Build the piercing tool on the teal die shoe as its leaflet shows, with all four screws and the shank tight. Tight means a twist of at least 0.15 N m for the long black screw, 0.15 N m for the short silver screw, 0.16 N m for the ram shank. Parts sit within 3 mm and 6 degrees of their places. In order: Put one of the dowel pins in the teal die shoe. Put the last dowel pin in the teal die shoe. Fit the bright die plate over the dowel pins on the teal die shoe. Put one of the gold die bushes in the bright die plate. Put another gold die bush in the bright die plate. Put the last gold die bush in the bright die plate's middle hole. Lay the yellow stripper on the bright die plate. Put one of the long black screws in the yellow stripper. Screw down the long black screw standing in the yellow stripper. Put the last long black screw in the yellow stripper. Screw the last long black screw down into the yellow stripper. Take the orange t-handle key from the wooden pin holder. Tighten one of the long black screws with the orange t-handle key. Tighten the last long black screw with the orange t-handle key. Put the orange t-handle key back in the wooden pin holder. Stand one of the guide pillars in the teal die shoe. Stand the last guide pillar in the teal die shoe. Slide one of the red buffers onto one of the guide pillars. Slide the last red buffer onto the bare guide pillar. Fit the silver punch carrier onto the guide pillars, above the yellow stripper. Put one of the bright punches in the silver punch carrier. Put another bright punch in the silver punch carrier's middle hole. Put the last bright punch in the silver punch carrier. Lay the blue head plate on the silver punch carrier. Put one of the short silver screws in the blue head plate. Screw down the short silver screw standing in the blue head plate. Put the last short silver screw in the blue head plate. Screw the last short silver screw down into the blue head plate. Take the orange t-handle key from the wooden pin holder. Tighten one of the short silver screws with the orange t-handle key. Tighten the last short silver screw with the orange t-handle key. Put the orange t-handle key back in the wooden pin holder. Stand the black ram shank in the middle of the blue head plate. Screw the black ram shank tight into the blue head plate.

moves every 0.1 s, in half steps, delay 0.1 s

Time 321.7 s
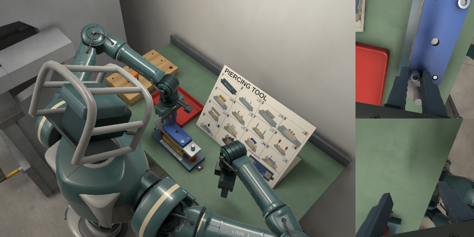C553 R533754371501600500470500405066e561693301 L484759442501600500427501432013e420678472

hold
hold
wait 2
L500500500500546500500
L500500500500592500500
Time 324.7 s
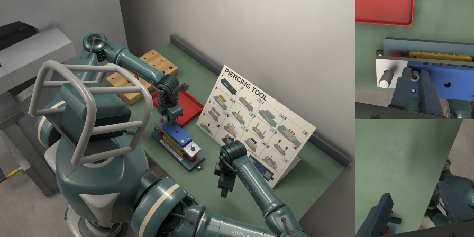C553 R533754371501600500470500405066e561693301 L484759442501600501538500408012e418690476

L502500500500606500500
L500500500502600500511
L500500500502562500500
hold
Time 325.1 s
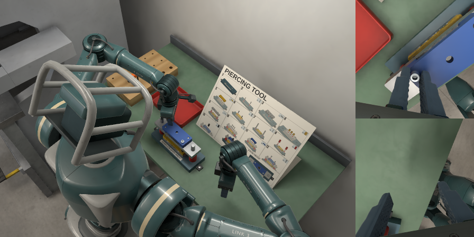C553 R533754371501600500470500405066e561693301 L484759442501600501472501404023e418691476

hold
L500502500500500500500
hold
L500500500
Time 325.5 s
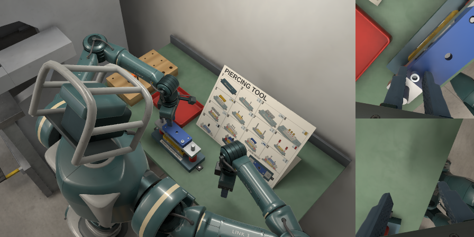C553 R533754371501600500470500405066e561693301 L484759442501600501471501404023e418691476

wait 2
L500500500498454500500e498492500
L500500500498408500500
L500500500500394500500
L502500500500394498500
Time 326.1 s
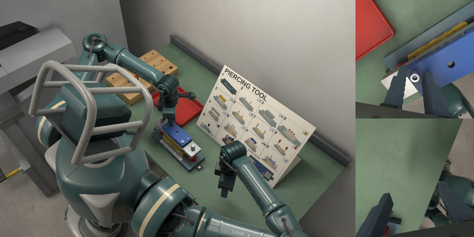C553 R533754371501600500470500405066e561693301 L484759442501600500515500401023e419690476

L500500500500394498500e500490498
L500500500498394500500
L500498500498394500500
L500500500500392498500
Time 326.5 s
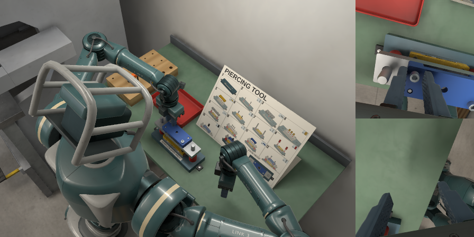C553 R533754371501600500470500405066e561693301 L484759442501600501583500444023e419689475

L500500500500392498500
L500500500498394500500e498490500
L500500500498394500500
L500500500500392498500
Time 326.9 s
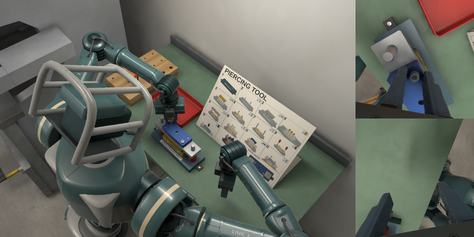C553 R533754371501600500470500405066e561693301 L484759442501600501598499522023e419687475

L500500500500392498500
L500500500498394500500e500490498
L500500500498394500500
L500500500500394500500
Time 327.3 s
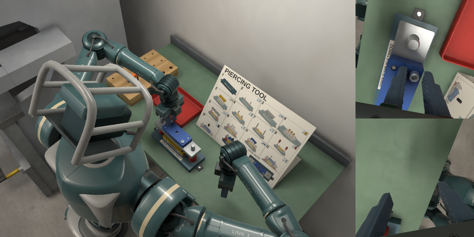C553 R533754371501600500470500405066e561693301 L484759442501600500550499587023e419686475

L500500500500394500500
L500500500500392498500e500488498
L500500500500392498500
L500500500498394500500
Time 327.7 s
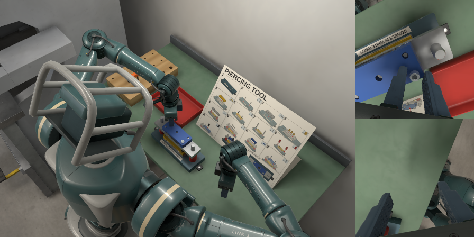C553 R533754371501600500470500405066e561693301 L484759442501600501470499596023e419684474

L500500502498394500500
L500500502500392498500e500486496
L500500500500392498500
L500498498500394500500
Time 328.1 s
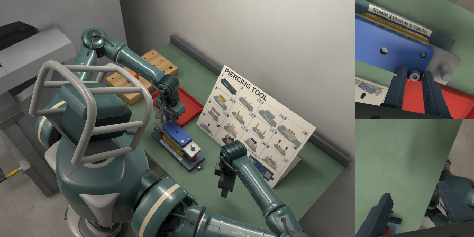C553 R533754371501600500470500405066e561693301 L484759442501600501410501543023e419682474

L500500500498394500500
L500500500498392500500
L500500500500392500500e502486496
L500500500500402500500
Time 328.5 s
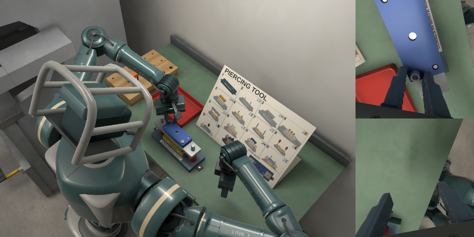C553 R533754371501600500470500405066e561693301 L484759442500600500407501463023e420680473

L500500500500440500500
L500500500500480500500
hold
L500500500500500500477
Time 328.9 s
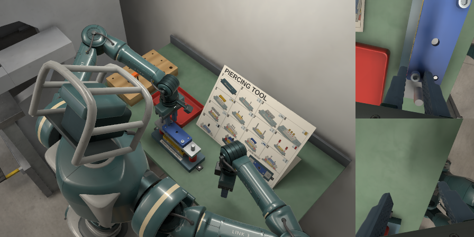C553 R533754371501600500470500405066e561693301 L484759442500600501427501432023e420679473

hold
hold
hold
hold
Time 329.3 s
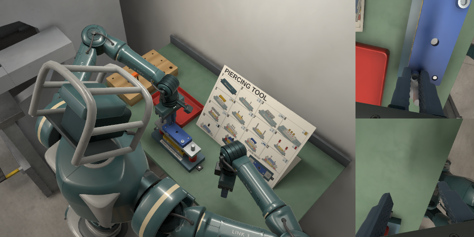C553 R533754371501600500470500405066e561693301 L484759442500600501427501432012e420679473

hold
L500500502500546500500
L500500500500592500500e498506502
L500500500500606500500
L502500500502606500500
